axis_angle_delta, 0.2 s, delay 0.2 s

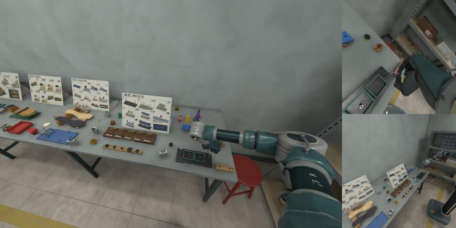R 494 -263 148, 1 0 -100, 0 -100 0, 0, tips 18 35 106, 19 54 108, 6 44 67, -10 41 59, -22 41 54. Base. Camera 138 -10 755, 75 -5 -66, -7 -100 0

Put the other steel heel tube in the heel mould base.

position: 1.6 3.2 -6.7; rotation: 0.68 0.24 0.69 0.1; gripper: 0.0; thumb: 0.1 0.3 -0.1; index: 0.0 -0.3 -0.2; middle: 0.0 0.0 0.0; ring: 0.0 0.0 0.0; little: 0.0 0.0 0.0
base: 0.0 0.0 0.0
